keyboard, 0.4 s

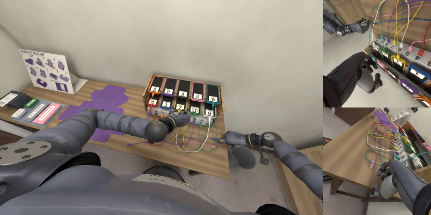R 385 676 192, -7 100 2, -92 -7 38, 10, tips 18 29 107, 18 65 108, 7 43 74, -10 40 66, -21 39 59. L 90 465 307, 11 27 96, -88 -42 22, 5, tips 17 -32 107, 18 -62 108, 6 -43 75, -10 -40 66, -22 -39 59. Base. Head 14 55. Camera 691, 0 82 57, 100 0 0

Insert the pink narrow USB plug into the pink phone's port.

R> a1 s4 e15
